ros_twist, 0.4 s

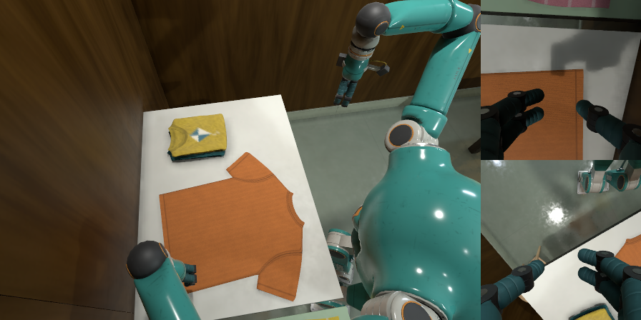R 302 -320 1048, 0 0 -100, 0 100 0, 37, tips 0 -27 145, 12 27 146, -12 27 146. L 573 303 890, -1 0 -100, 87 49 0, 35, tips 0 26 145, 12 -27 146, -12 -27 146. Base. Camera 362 339 1660, 20 -48 -85, -94 -35 -2

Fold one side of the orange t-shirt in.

right_twist: {linear: {x: 0.000, y: 0.000, z: 0.000}, angular: {x: 0.00, y: 0.00, z: 0.00}}
right_gripper: {position: 0.040}
right_thumb: {thumb_x: 0.000, thumb_y: 0.000, thumb_z: 0.000}
right_index: {index_x: 0.000, index_y: 0.000, index_z: 0.000}
right_middle: {middle_x: 0.000, middle_y: 0.000, middle_z: 0.000}
left_twist: {linear: {x: 0.018, y: 0.029, z: -0.045}, angular: {x: 0.00, y: 0.01, z: 0.19}}
left_gripper: {position: 0.039}
left_thumb: {thumb_x: 0.000, thumb_y: 0.007, thumb_z: 0.003}
left_index: {index_x: 0.000, index_y: -0.003, index_z: 0.003}
left_middle: {middle_x: 0.000, middle_y: -0.003, middle_z: 0.003}
cmd_vel: {linear: {x: 0.000, y: 0.000}, angular: {z: 0.000}}
